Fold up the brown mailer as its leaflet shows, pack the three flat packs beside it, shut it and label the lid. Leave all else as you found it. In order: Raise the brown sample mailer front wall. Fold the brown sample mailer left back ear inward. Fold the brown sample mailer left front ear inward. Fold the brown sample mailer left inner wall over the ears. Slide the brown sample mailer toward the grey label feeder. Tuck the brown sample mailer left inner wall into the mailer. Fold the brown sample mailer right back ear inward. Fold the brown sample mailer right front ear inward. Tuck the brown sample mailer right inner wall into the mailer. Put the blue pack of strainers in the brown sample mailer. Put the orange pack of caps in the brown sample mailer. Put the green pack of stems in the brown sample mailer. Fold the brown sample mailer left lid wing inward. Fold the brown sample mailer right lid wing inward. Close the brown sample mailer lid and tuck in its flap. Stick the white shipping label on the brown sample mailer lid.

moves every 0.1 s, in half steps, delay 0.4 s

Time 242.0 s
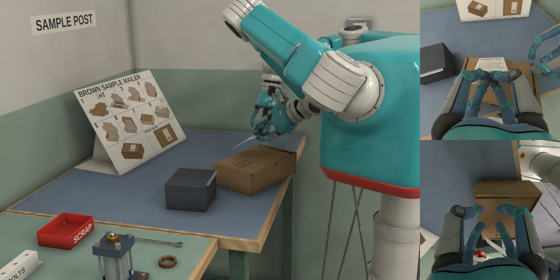C517 R540606612484597482505483402034t500476623i523500623m500524623r477500623e616540645 L533597581435557549511442581003t500510620i509500620m500494623r495500623e522512544

Li497501498
L497506498i497501498
L490524493500502500500i497501499
R488500482 L491532492i497501499
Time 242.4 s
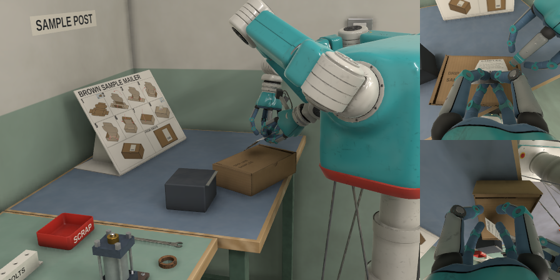C517 R540606612484597482505483402034t500476623i523500623m500524623r477500623e616541645 L539601588439557555517442580003t500510620i509500620m500494623r495500623e525516548

R467504456 L501526491i497501499
R452506436 L508522488i497501498
R448506428 L511524488i497501498
R458514437 L508524491i497501498
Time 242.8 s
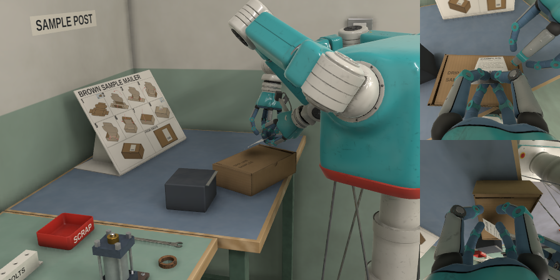C517 R540606612484597482505483402034t500476623i523500623m500524623r477500623e616541645 L538604588439558555517442580003t500510620i509500620m500494623r495500623e524517548

R476526457 L507522493i497501499
R490532476 L506516495i497501499e495524504
R500532490 Li497501499
R502522497 Li497501498
